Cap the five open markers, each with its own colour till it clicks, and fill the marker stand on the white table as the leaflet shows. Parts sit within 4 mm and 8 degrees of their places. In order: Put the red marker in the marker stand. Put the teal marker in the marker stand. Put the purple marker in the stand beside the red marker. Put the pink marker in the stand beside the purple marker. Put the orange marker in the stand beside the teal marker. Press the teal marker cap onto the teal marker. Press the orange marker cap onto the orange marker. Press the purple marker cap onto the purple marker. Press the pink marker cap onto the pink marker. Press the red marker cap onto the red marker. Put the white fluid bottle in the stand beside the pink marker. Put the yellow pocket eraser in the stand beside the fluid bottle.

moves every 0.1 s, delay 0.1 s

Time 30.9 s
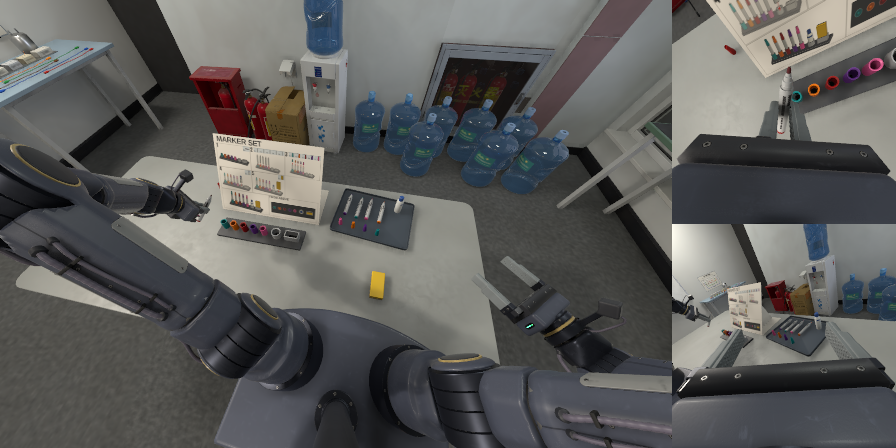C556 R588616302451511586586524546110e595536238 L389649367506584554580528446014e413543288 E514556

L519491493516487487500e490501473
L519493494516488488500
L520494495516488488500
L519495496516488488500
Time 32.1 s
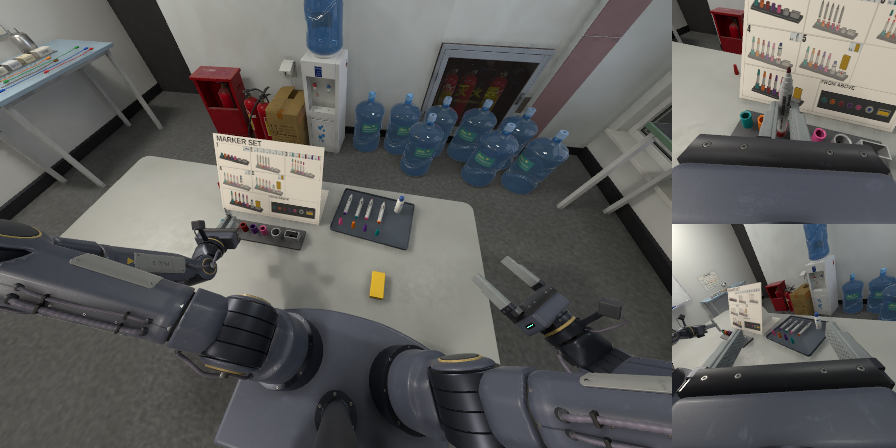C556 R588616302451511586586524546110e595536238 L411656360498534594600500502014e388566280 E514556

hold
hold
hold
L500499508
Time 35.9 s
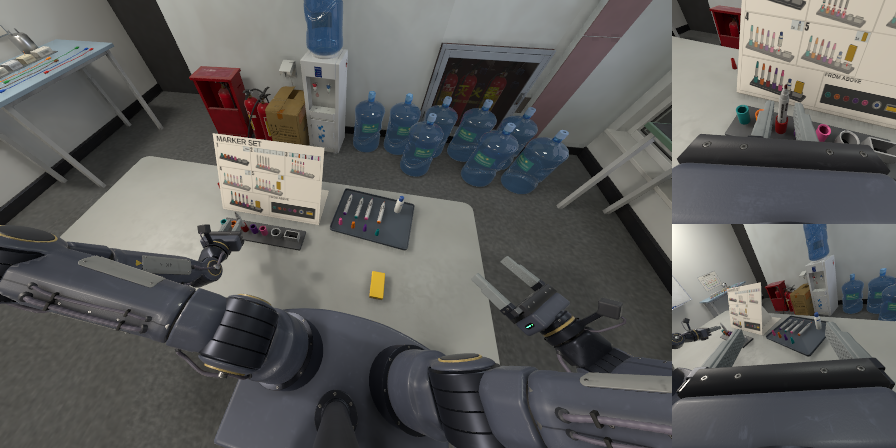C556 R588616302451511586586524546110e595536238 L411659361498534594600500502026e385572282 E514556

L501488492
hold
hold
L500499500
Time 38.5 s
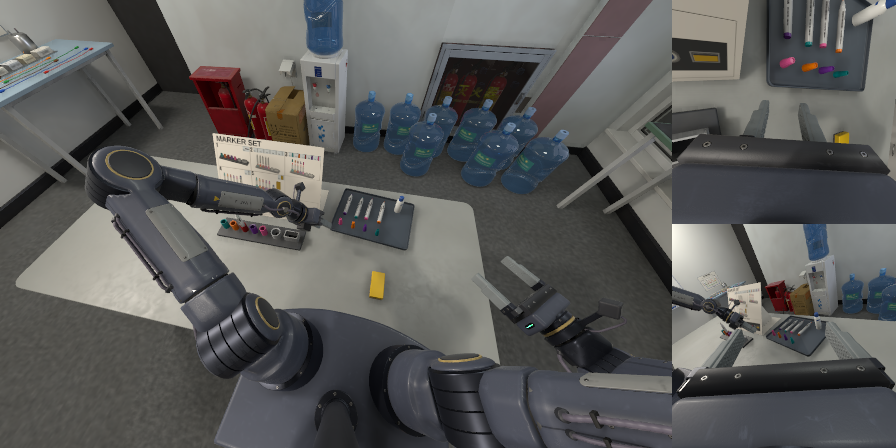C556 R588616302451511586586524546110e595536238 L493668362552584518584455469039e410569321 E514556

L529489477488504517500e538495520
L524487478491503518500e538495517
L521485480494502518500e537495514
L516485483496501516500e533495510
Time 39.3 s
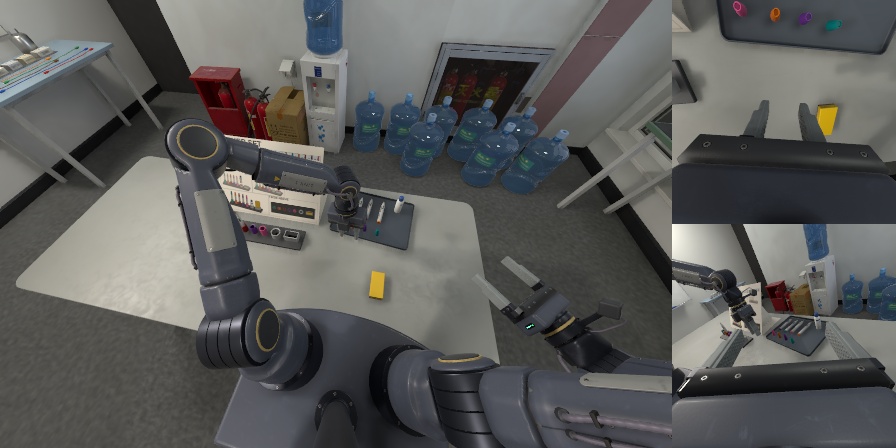C556 R588616302451511586586524546110e595536238 L512658346508599494595490470039e439564334 E514556

L504492494501499506500e513498501
L502495496501500503500
hold
L499499499
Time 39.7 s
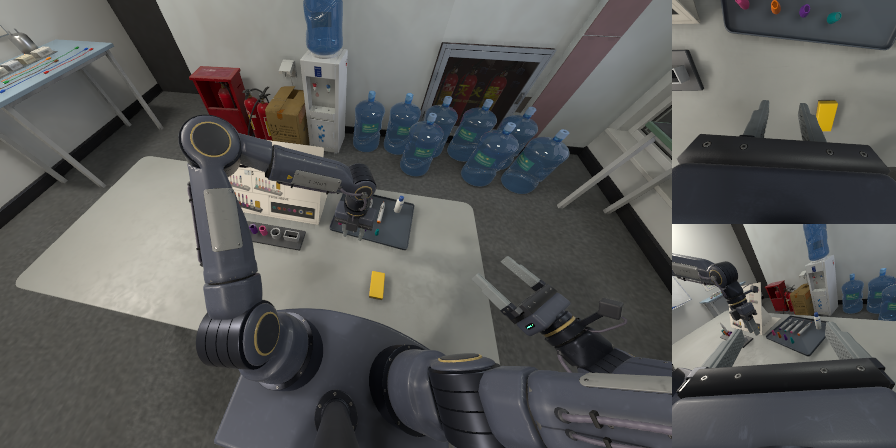C556 R588616302451511586586524546110e595536238 L514654344499600495596500471039e445563334 E514556

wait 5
L499500500
hold
hold
hold
L501501510
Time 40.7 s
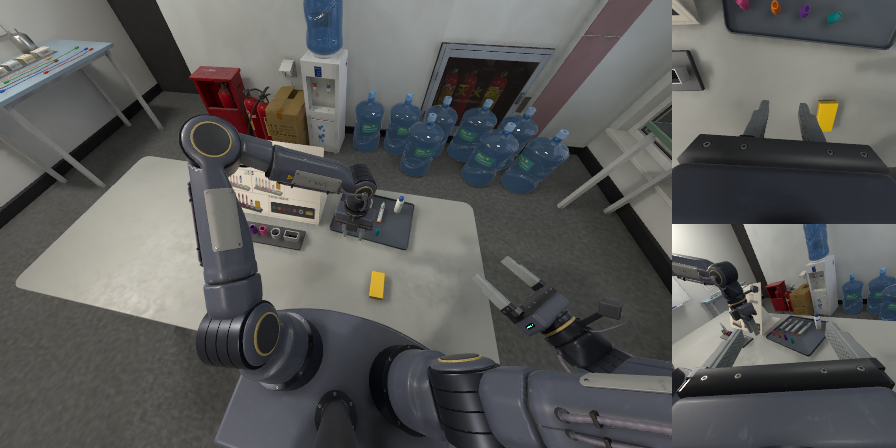C556 R588616302451511586586524546110e595536238 L514654344499600495596500471039e445563334 E514556

L504503522
L506505535
L508506543
L509506547500500500500
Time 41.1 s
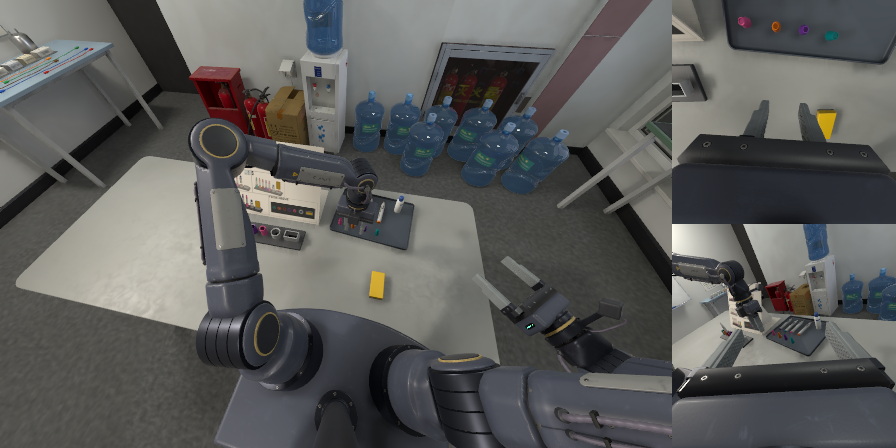C556 R588616302451511586586524546110e595536238 L516656352499600495596500471039e447567337 E514556

L510507550
L509507551
L509507551
L509508550
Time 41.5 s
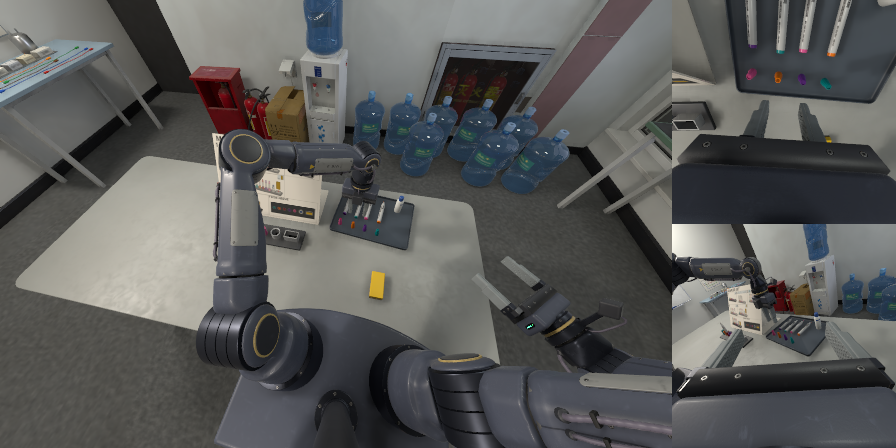C556 R588616302451511586586524546110e595536238 L520659373499600494596500471039e454576343 E514556

L510510548
L508520540
L506529529
L503529516
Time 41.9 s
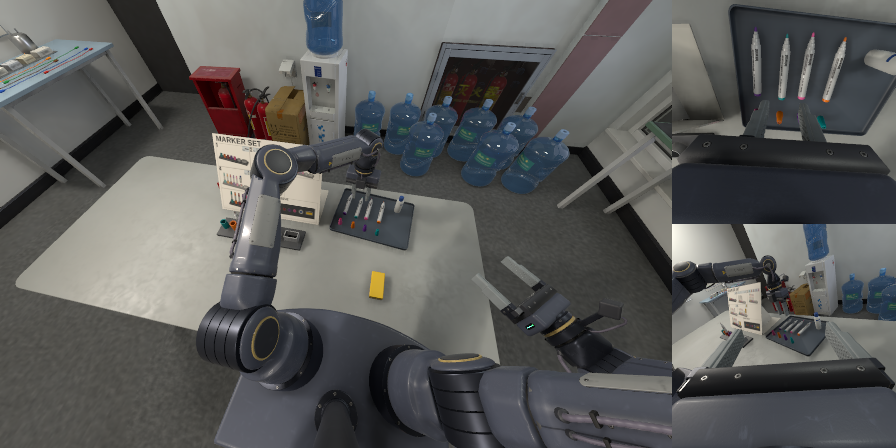C556 R588616302451511586586524546110e595536237 L523664393498600494596500471039e466589347 E514556

L501524506
L499513501
hold
hold
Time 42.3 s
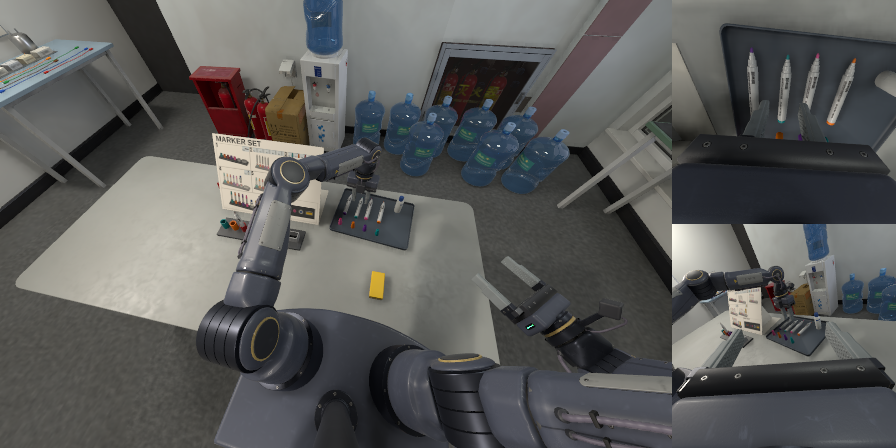C556 R588616302451511586586524546110e595536237 L524674397498600495596500471039e470597348 E514556

hold
L499506499
L499514498
L499519498
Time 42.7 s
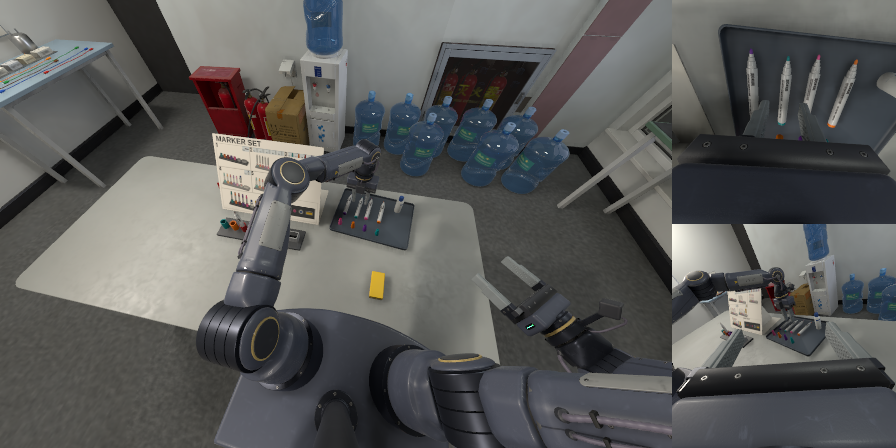C556 R588616302451511586586524546110e595536238 L524676397499600495596500471039e470597348 E514556

L500520498
L500518499
L499515498
L499507499
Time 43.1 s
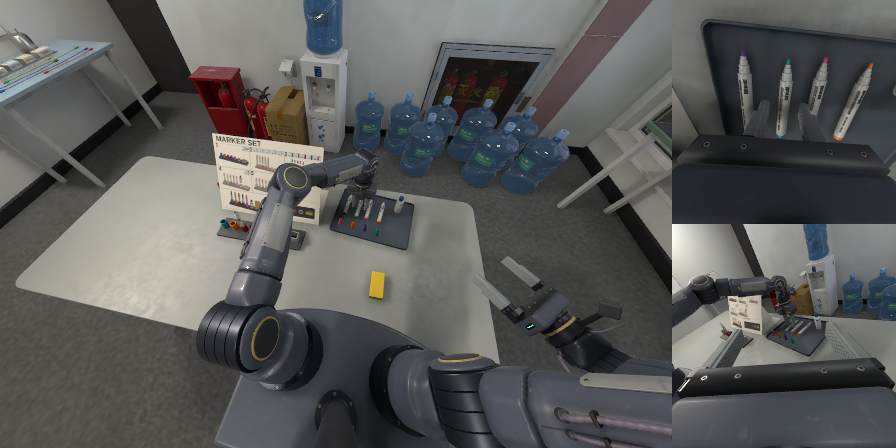C556 R588616302451511586586524546110e595536237 L524685397499600495596500471039e471602348 E514556

L499502499
hold
L499499499500501500461
hold
L500499499500500500500
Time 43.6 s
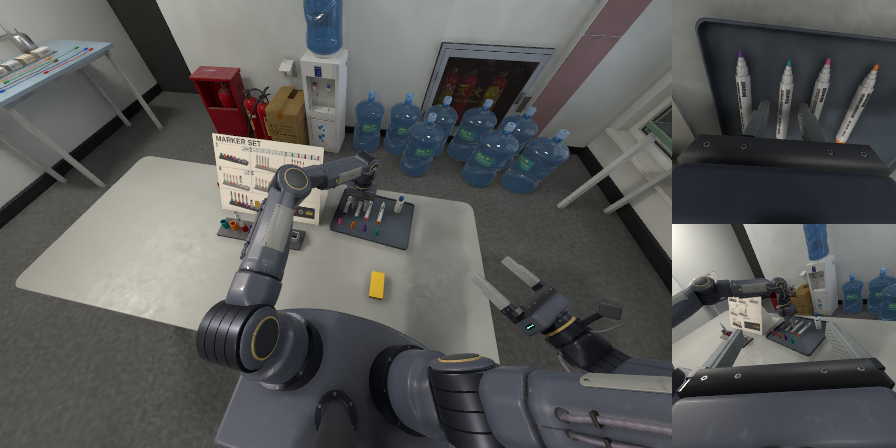C556 R588616302451511586586524546110e595536237 L524686397499600495596500470039e471603349 E514556

hold
hold
hold
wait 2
L498487499
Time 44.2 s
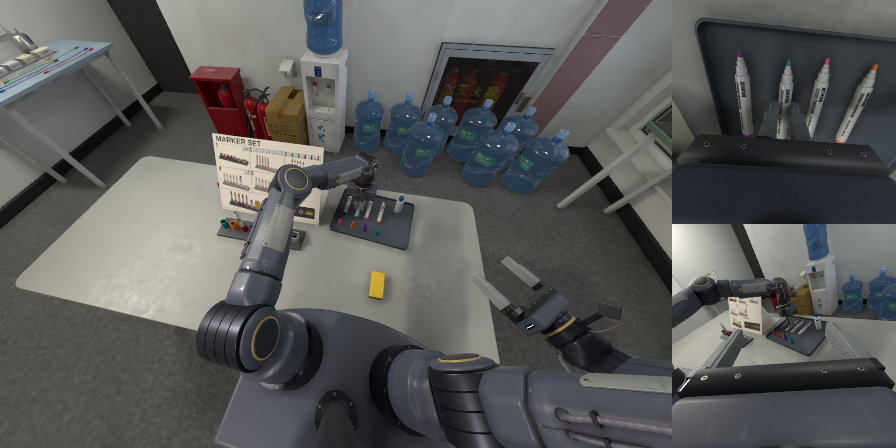C556 R588616302451511586586524546110e595536237 L524686397498600495596500470014e471603349 E514556

L496474497502500500500
L488465489506498500500
L478463481510497499500
L469465474513496499500
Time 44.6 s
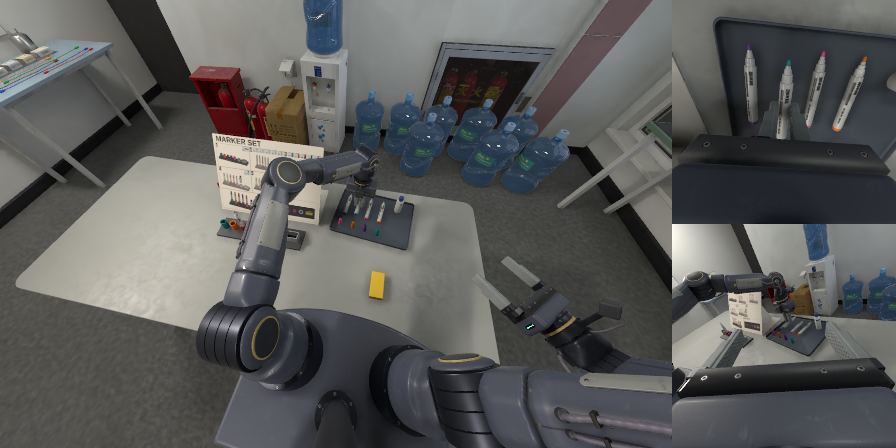C556 R588616301451511586585525546110e594536237 L523677395498600499596501471014e466595348 E514556

L465470469515496499500
L463476469516496500500
L459479471517495500500
L455482474517495500500e469458468
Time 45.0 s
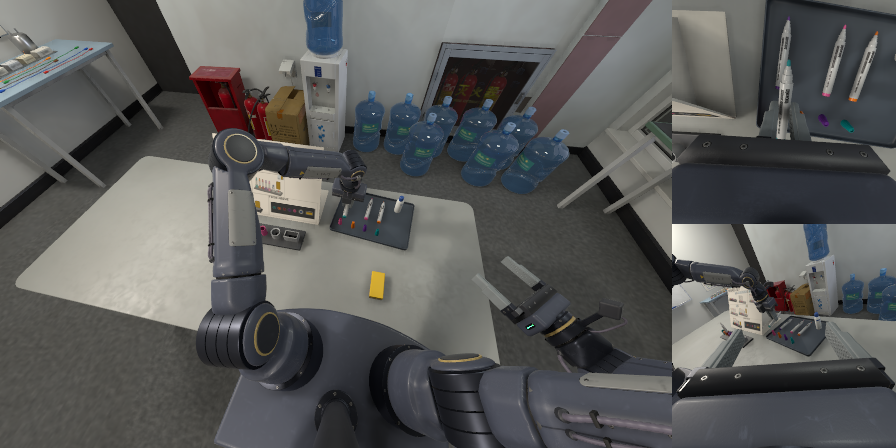C556 R588616302451511586585524546110e595536238 L509664383499598521597506478014e448571340 E514556

L451486477517495499500
L449491482517495499500
L446494485518495500500
L446497487517495500500e476486476
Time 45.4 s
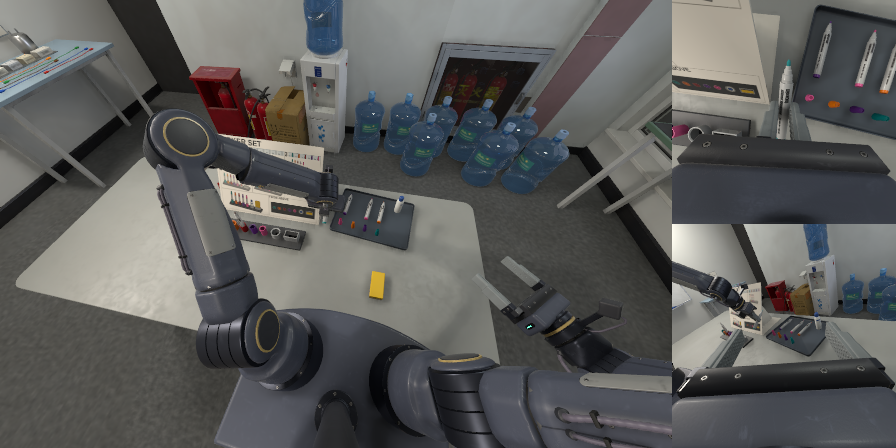C556 R588616302451511586585524546110e595536238 L489659374497589545599510487014e436555325 E514556

L445498487517495499500e472494480
L445498487518495499500e469500483
L445497487519495499500e468506486
L447498487518495500500e466512489
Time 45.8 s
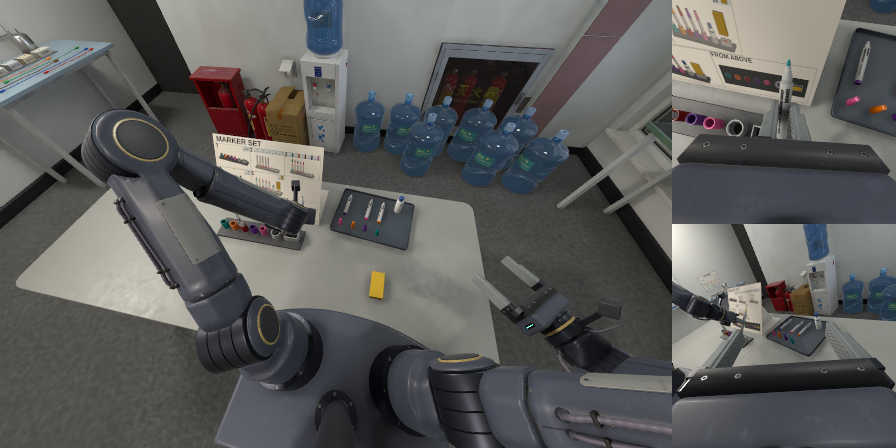C556 R588616302451511586585524546110e595536238 L466658368493575566599511497014e425551316 E514556

L446498487518495500500e464517489
L446498487519495499500e462522489
L447498486519496499500
L446499485519495499500
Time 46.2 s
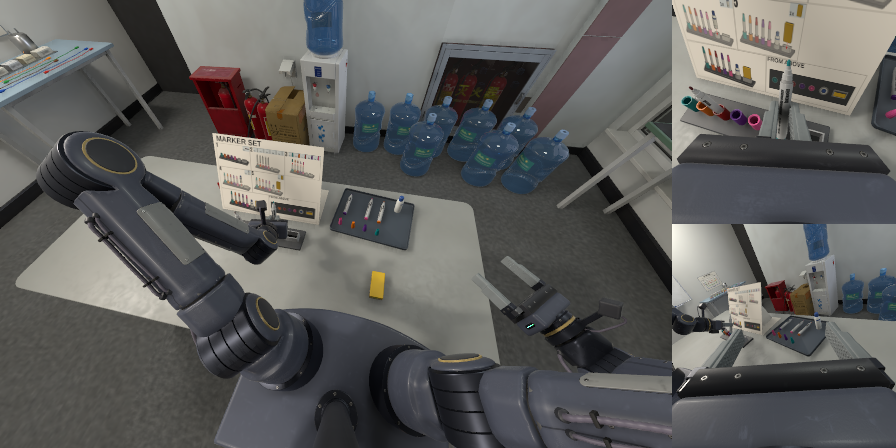C556 R588616302451511586585524546110e595536238 L444657363488556582599510507014e410557310 E514556

L446500485519495500500
L445501485519495500500
L446501485519495500500
L446502484519495500500
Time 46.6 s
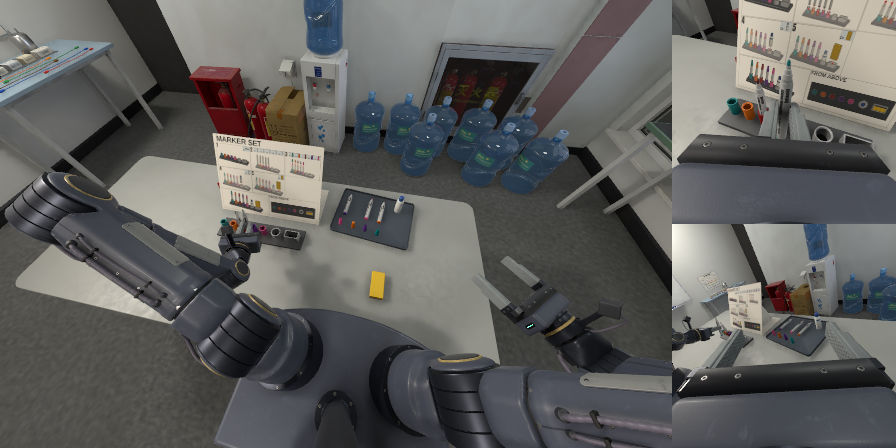C556 R588616302451511586585524546110e595536238 L421657356483533593598506516014e394570302 E514556

L451502485517496500500
L461502487513497500500
L472501490510498500500
L486500495
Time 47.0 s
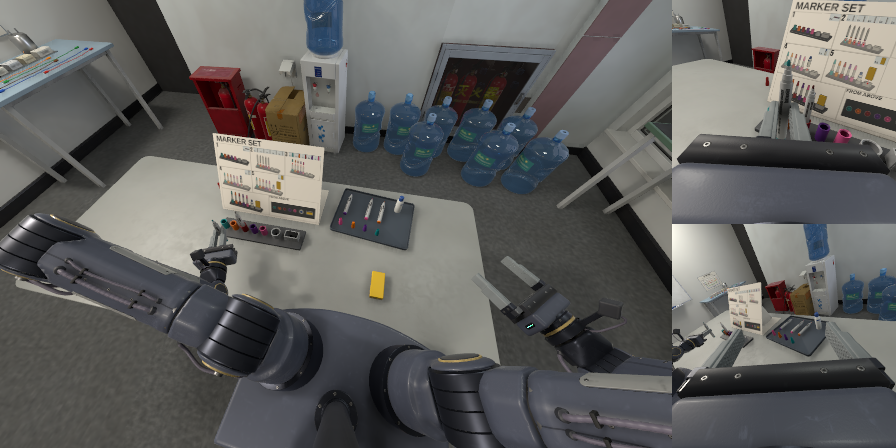C556 R588616302451511586586524546110e595536238 L401658350477510597597501523014e384581291 E514556

L495500498502499500500
hold
hold
hold
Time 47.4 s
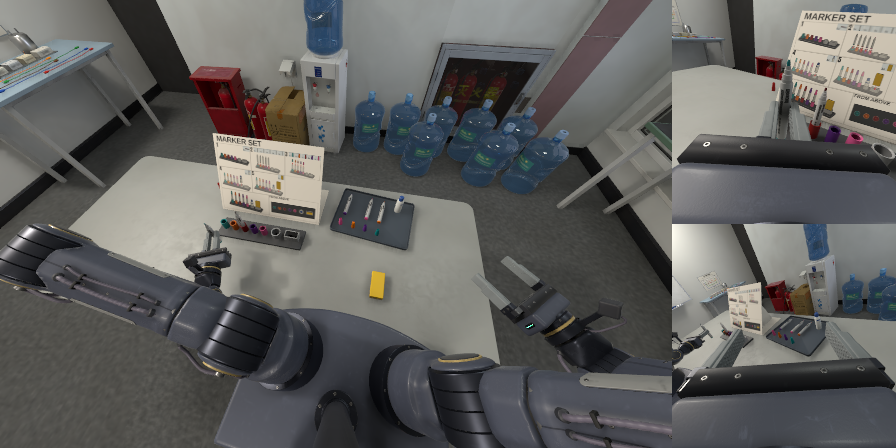C556 R588616302451511586586524546110e595536238 L397658348476505597597500524014e382583290 E514556

hold
L501499501
hold
hold
hold
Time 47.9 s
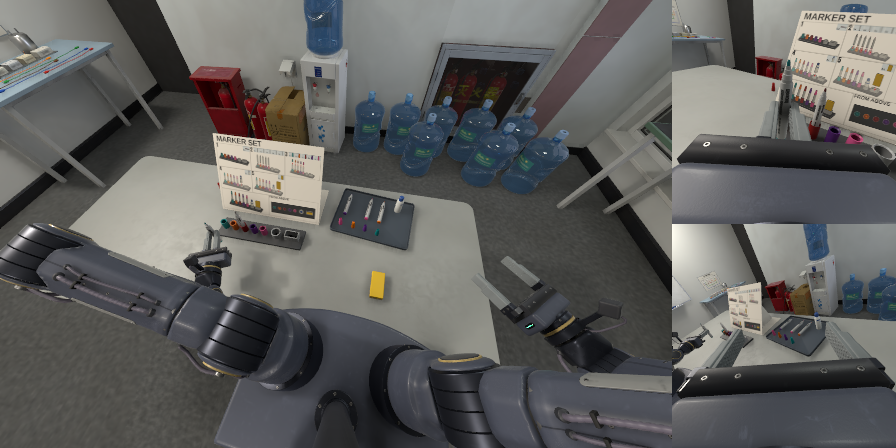C556 R588616302451511586586524546110e595536238 L397658349476505597597500524014e382583290 E514556

L498500511
L495500523
L493500529
L493500530
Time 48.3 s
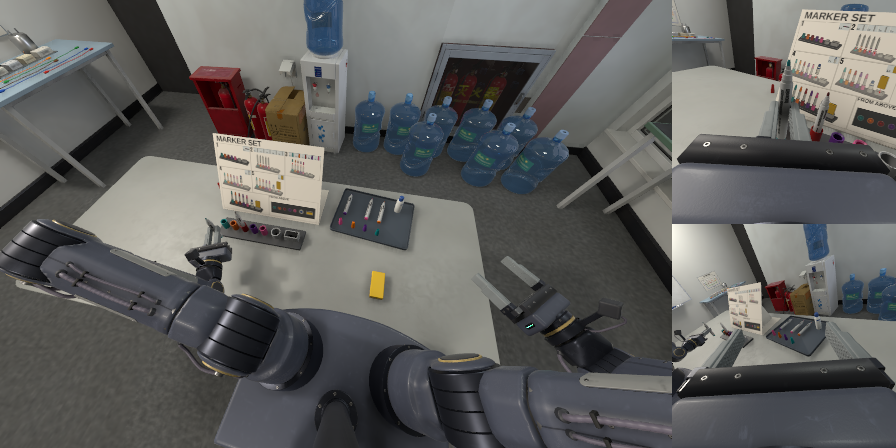C556 R588616302451511586586524546110e595536238 L396659355476505597597500524014e383583292 E514556

L491501535e507498516
L491502539
L493504531
L496505518
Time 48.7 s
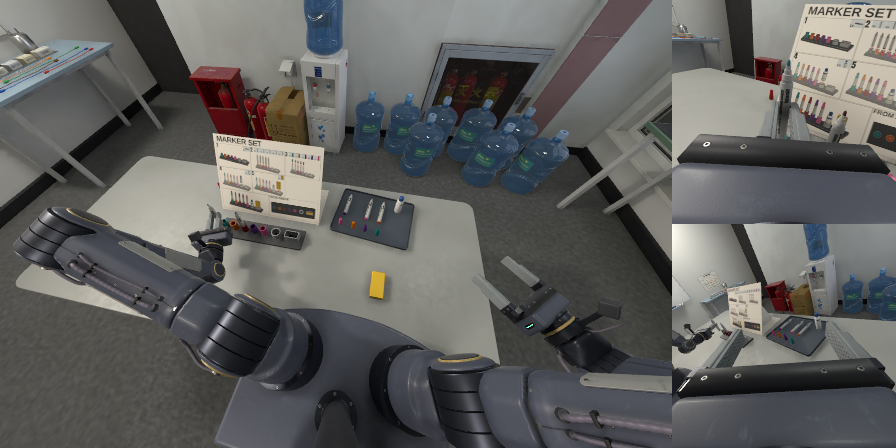C556 R588616302451511586586524546110e595536238 L392659370476505597597500524014e385582298 E514556

L499506506
L500507501
L500509499
L500510499
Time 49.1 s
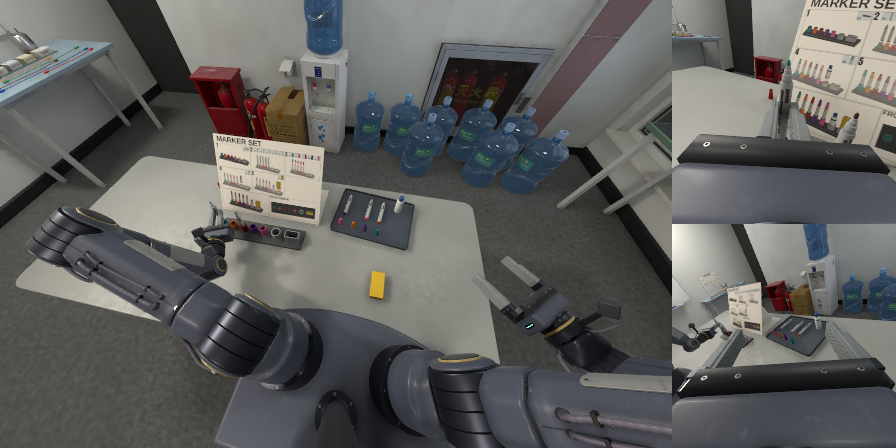C556 R588616302451511586586524546110e595536238 L391663373476505597597500524014e385585300 E514556

L500508499
hold
hold
hold
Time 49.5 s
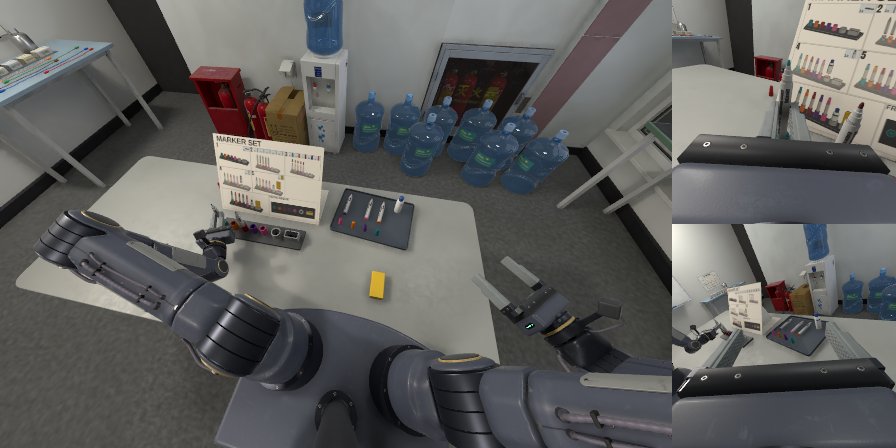C556 R588616302451511586586524546110e596536238 L391665373476505597597500524014e385588301 E514556

L501503499
L500509499
L500513499
L500512499
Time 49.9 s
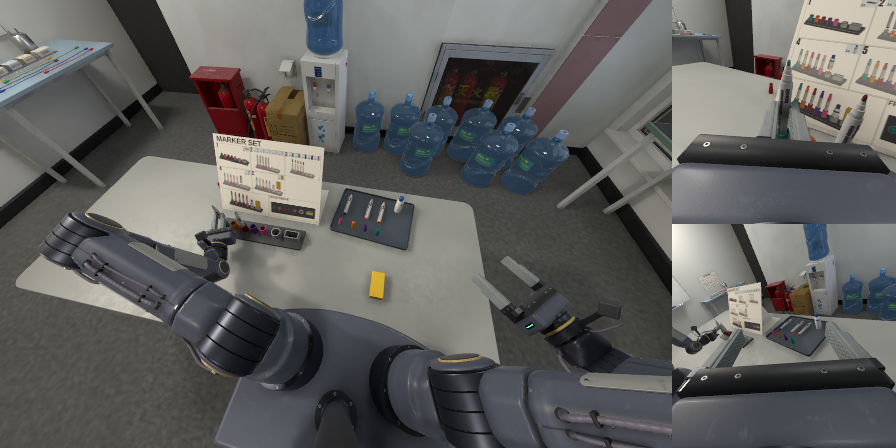C556 R588616302451511586586524546110e595536238 L391668373476505597597500524014e384590301 E514556

L500509499
L500507500500500500512
hold
hold
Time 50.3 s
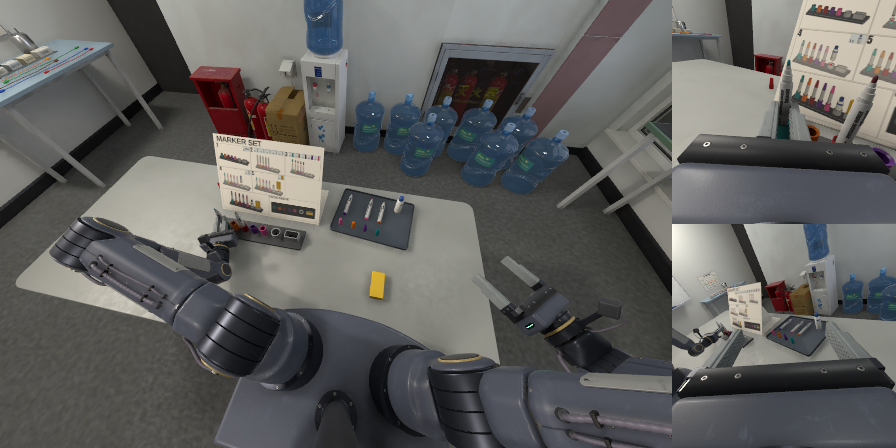C556 R588616302451511586586524546110e595536238 L391671373476505597597500524014e383595302 E514556

hold
hold
hold
L500499499
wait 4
L500499498
hold
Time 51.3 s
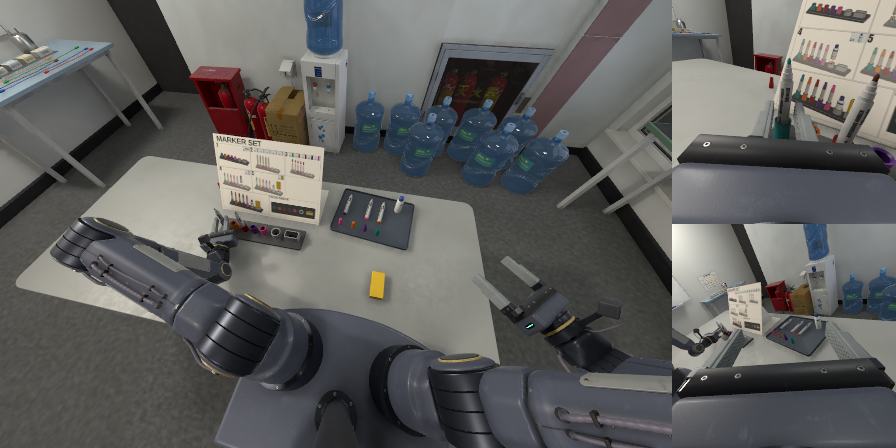C556 R588616302451511586586524546110e595536238 L391672373476505597597500524026e383595302 E514556

hold
hold
L503495489
L507491478
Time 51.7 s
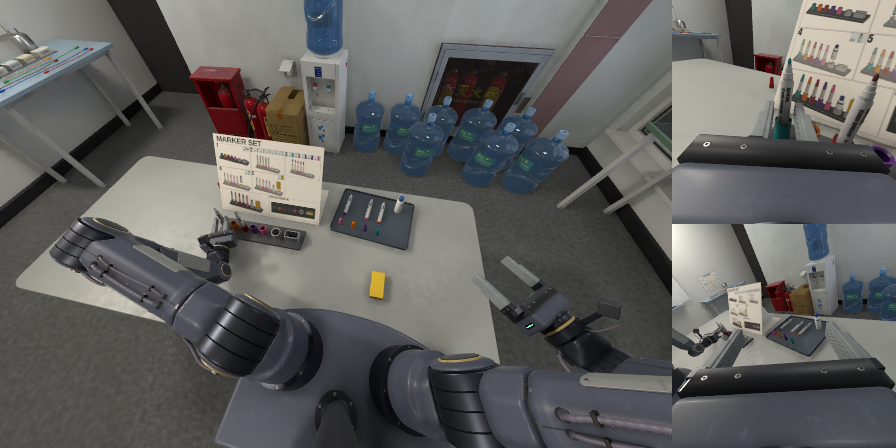C556 R588616302451511586586524546110e595536238 L391672373476505597597500524026e383595302 E514556

L512488468498500500500
L520487465496501500503
L534490475492502501500e506482502
L546496490488504501500e512483515
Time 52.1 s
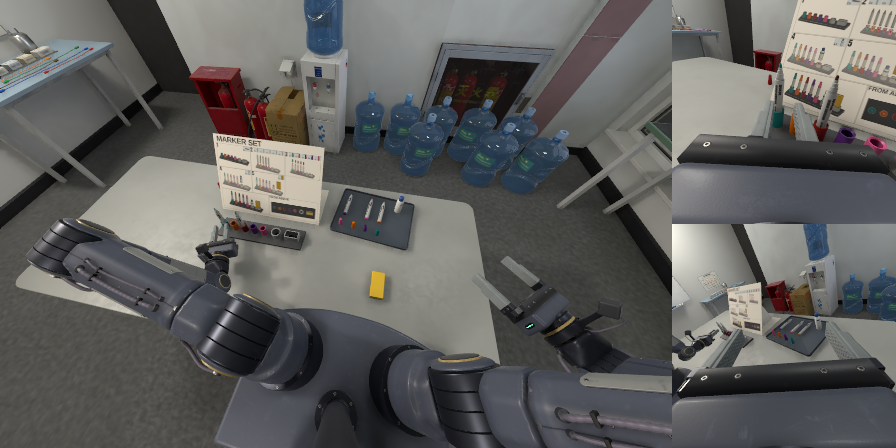C556 R588616302451511586586524546110e595536238 L398667360476510597597501524028e383590297 E514556

L552500500485505501500
L555501504483505501500
L555502506483504500500
L554502505484504500500
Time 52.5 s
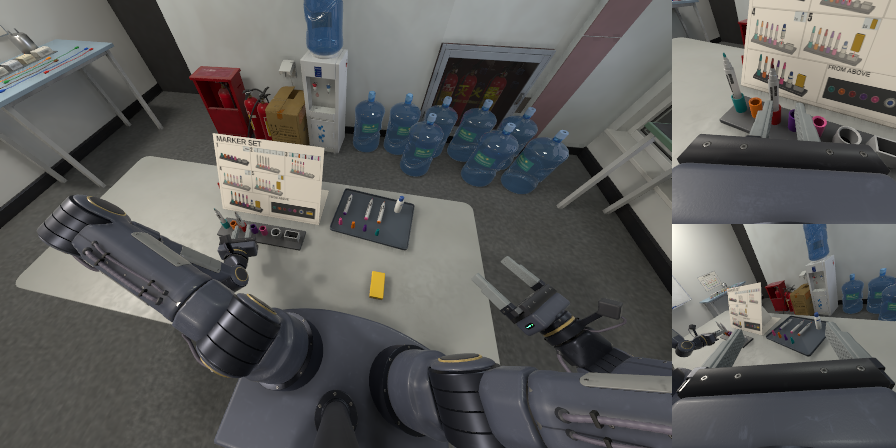C556 R588616302451511586586524546110e595536238 L420667360482531593598507517029e389583305 E514556

L554502504483505501500
L554502504483505501500
L555502504483505500500e539478528
L554502503483504500500e542478525
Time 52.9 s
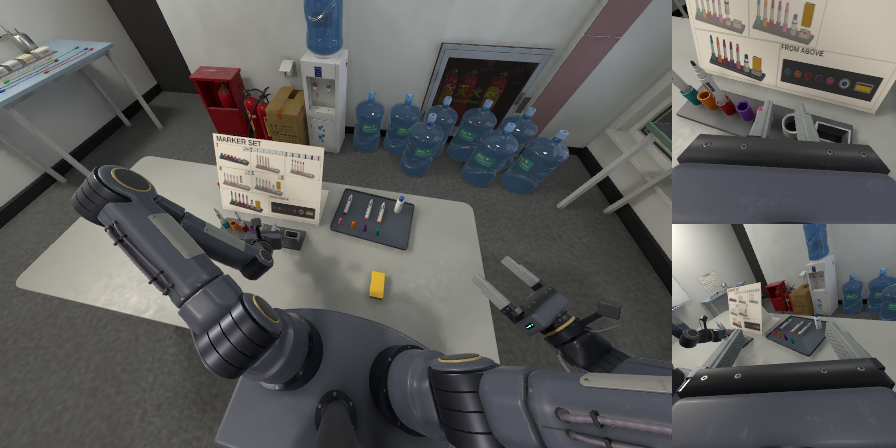C556 R588616302451511586586524546110e595536238 L443668363488552584599510508029e400577317 E514556

L553501503483504501500
L552502502483504501500
L552501503483505500500
L552501504482505500500
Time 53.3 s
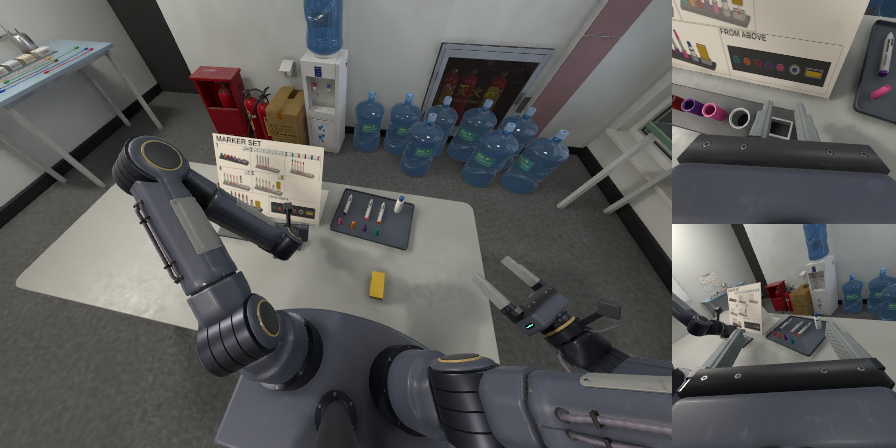C556 R588616302451511586586524546110e595536238 L465669364492571570599512499029e417568327 E514556

L551501506482504500500
L550502510482504500500e531497512
L547503515481505501500e526505513
L542503519481505501500e522512515
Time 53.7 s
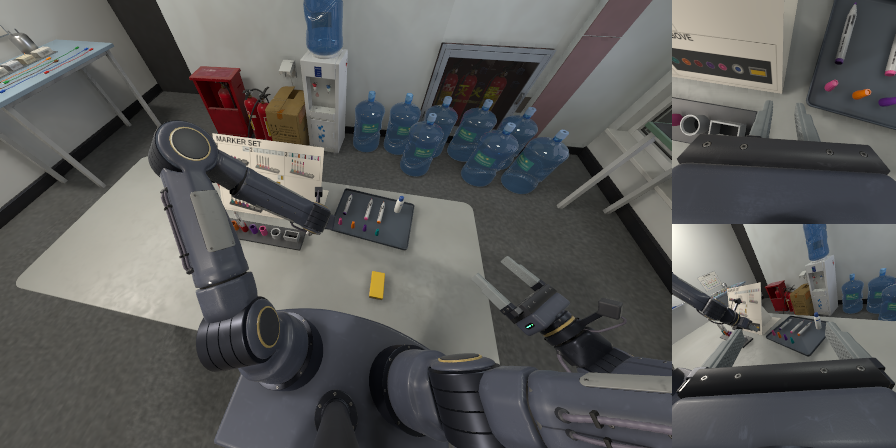C556 R588616302451511586586524546110e595536238 L487670369496587550599511489029e432564331 E514556

L539503524481505500500e520521518
L535504529481505500500e518529521
L530505534482505500500e519537523
L527505539482505500500
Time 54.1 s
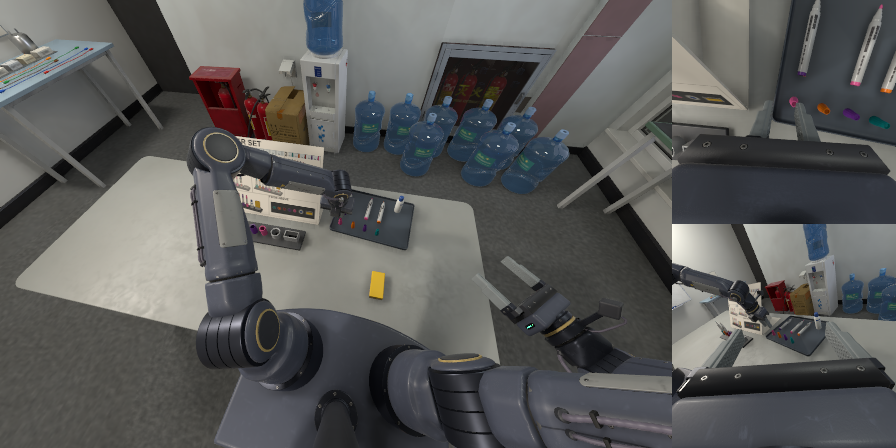C556 R588616302451511586586524546110e595536238 L503672380498597525598507480029e441572339 E514556

L521505540483505500500
L516504537486505500500
L511503531489504500500
L508502525492502500500
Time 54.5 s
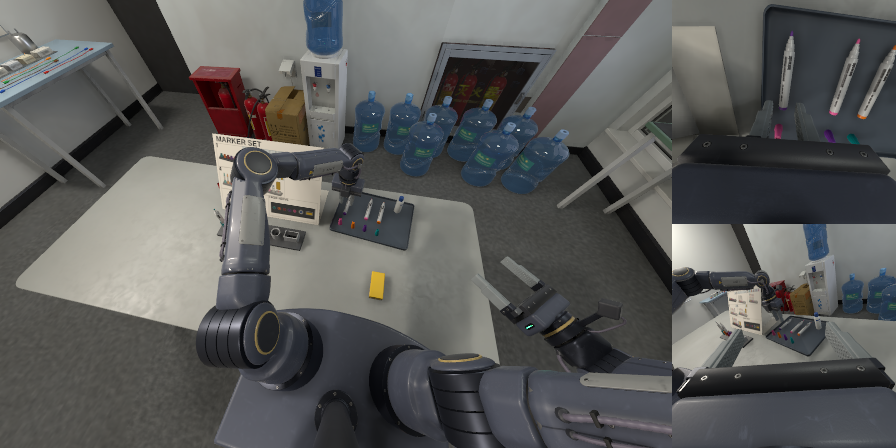C556 R588617302451511586586524546110e595536237 L511674396499600501596501472029e452590347 E514556

L503501515496501501500
hold
L499499501500500500500
hold
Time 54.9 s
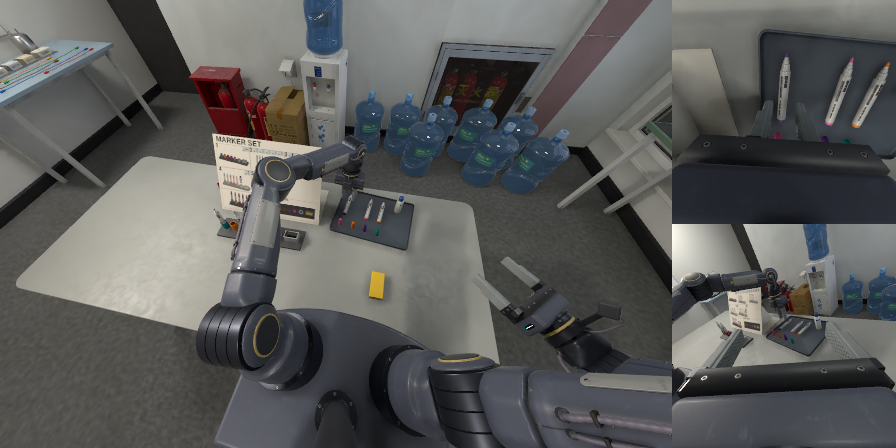C556 R588616302451511586586524546110e595536237 L513675401498600495595500470029e461597349 E514556

hold
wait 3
L498499499
hold
hold
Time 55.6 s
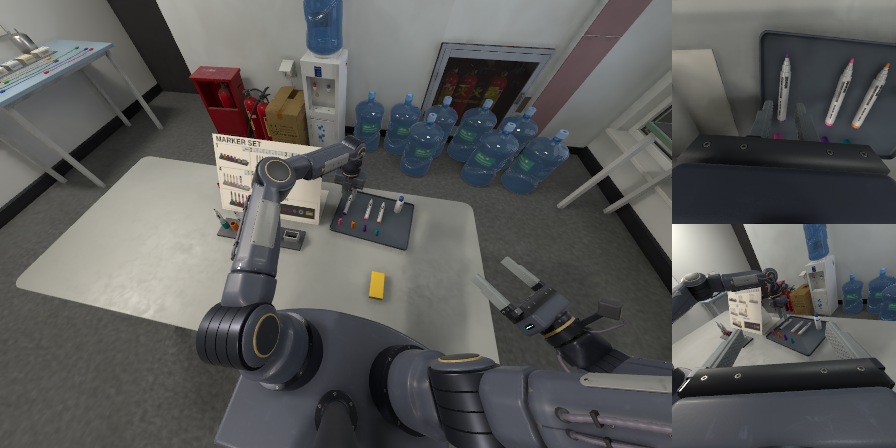C556 R588616302451511586586524546110e595536238 L513675401498600495596500470029e461598349 E514556

hold
L500506500
L500514500
L499520499
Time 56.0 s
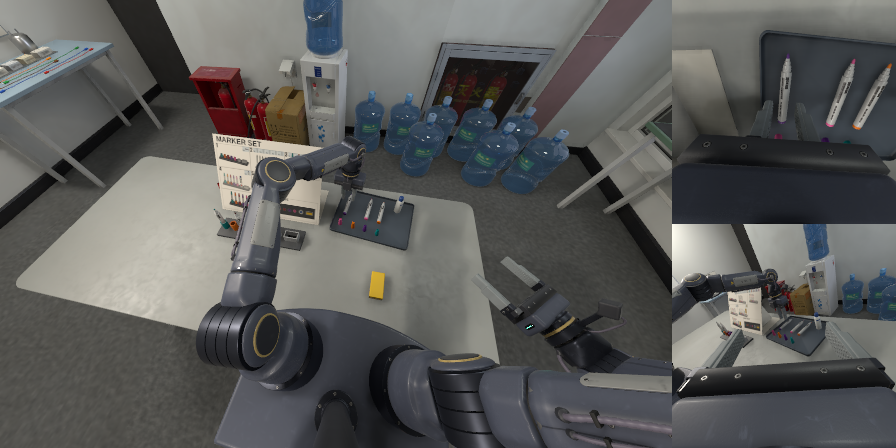C556 R588616302451511586586524546110e595536238 L513676402498600495596500470029e461598349 E514556

L499520499
L500518499
L500515500
L499508500
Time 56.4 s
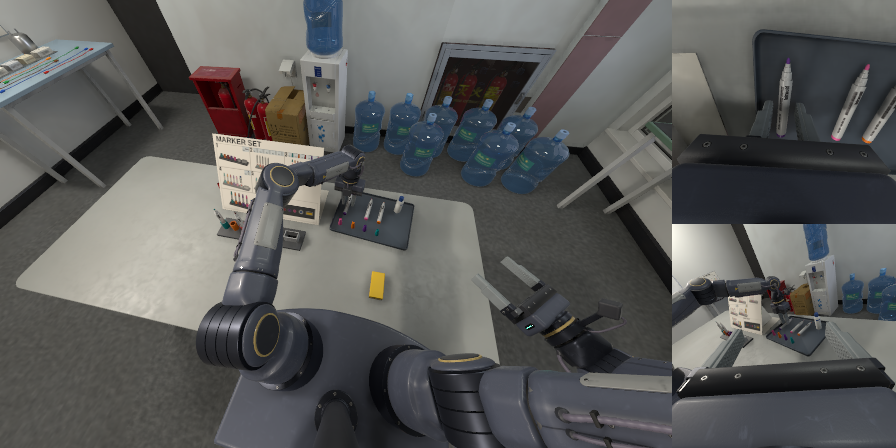C556 R588616302451511586586524546110e595536237 L513685401498600494596500470029e463603349 E514556

hold
hold
L499499499501500500471
hold
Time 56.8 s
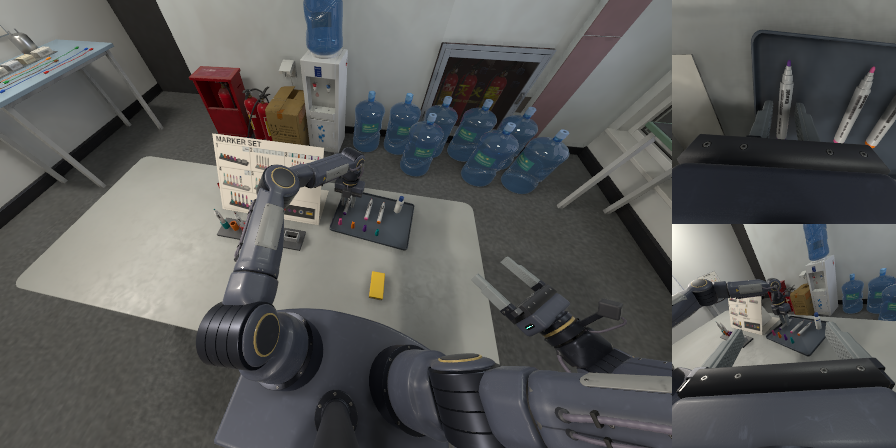C556 R588616302451511586586524546110e595536238 L513686402498600495596500470029e463604349 E514556

hold
hold
hold
hold
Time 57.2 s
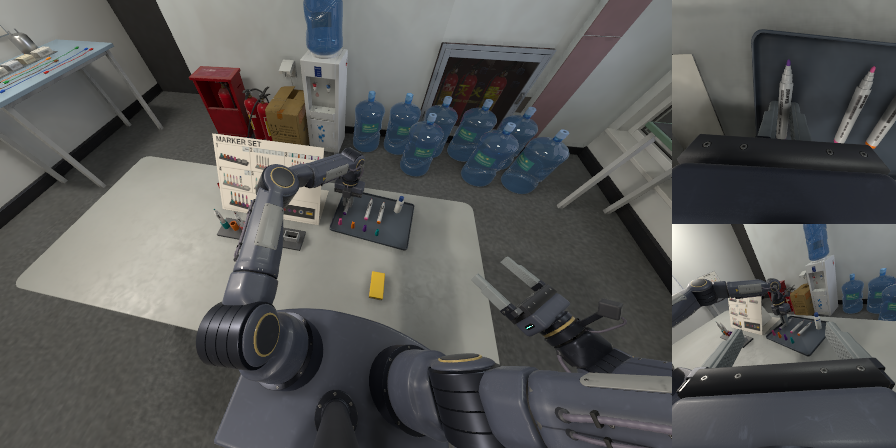C556 R588616302451511586586524546110e595536238 L513686401498600495596500470015e462604349 E514556

hold
hold
L499487499
L499474496501500499500
L495464487506499499500
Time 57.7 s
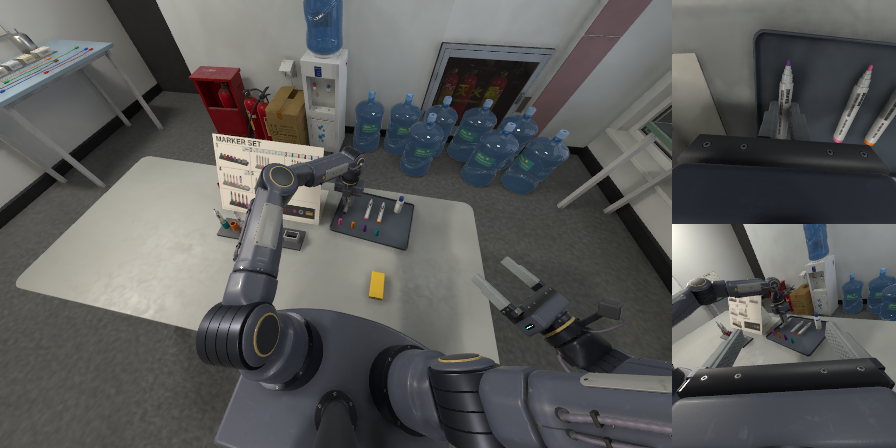C556 R588617302451511586586524546110e595536237 L512683401498600496596500470014e462603349 E514556

L490463477511498499500
L486466469514497498500
L485470464516497497500
L481475463517497497500
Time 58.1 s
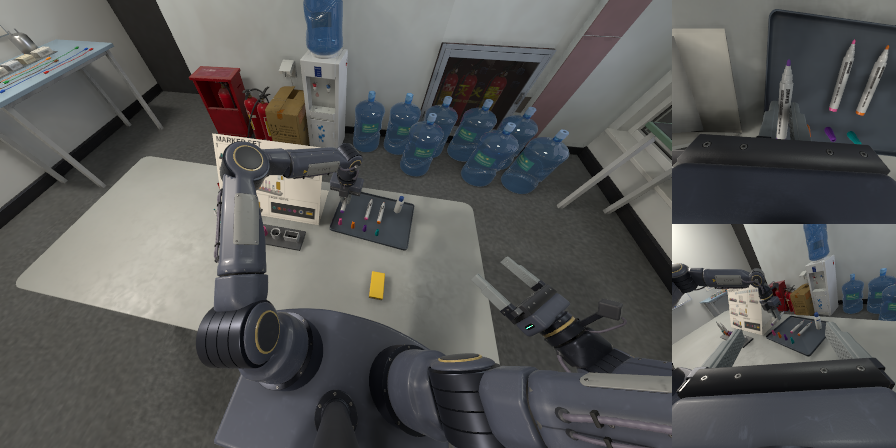C556 R588616302451511586585524546110e595536238 L509669391500599513596503474014e449585345 E514556

L477478464518497497500
L472482468518497497500
L467485472518497497500e478465468
L461490477519497497500e477473470
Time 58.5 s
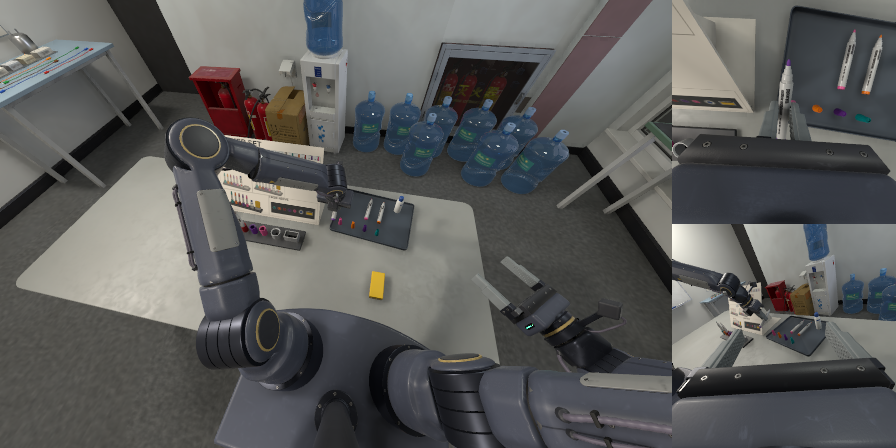C556 R588616302451511586585524546110e595536238 L499660378503592539598505479014e437564333 E514556

L457494482519497498500e476482475
L453496485519497498500e473491479
L452498487518497497500e469500483
L451498486519497497500e464508486
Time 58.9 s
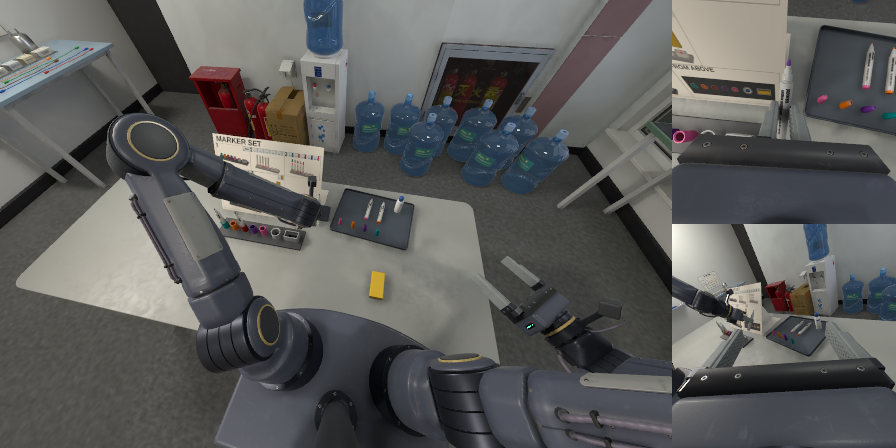C556 R588616302451511586585524546110e595536238 L480657370504578563599507485014e427555322 E514556

L453498486519497497500
L454498487520497497500
L453499486520497497500
L452499485520497497500
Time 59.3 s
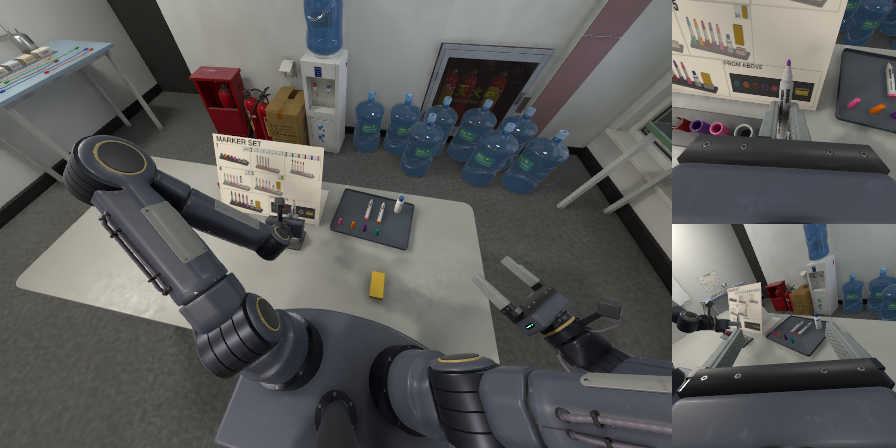C556 R588616302451511586585524546110e595536238 L461657364504558581599506491014e412561316 E514556

L451499485521497497500
L452500485521497497500
L452501485520497497500
L452502485519496498500
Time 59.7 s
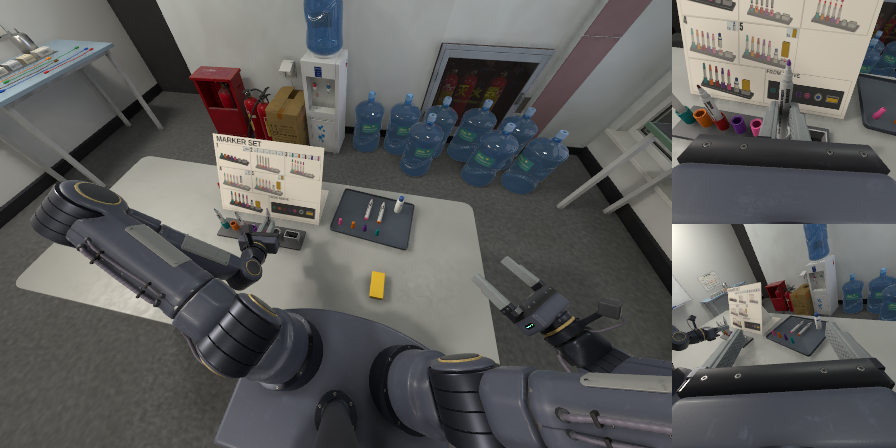C556 R588616302451511586585524546110e595536238 L441657358502533595600503497014e393575306 E514556

L455503485519497498500
L463503487516498498500
L472502489512498499500
L484501494
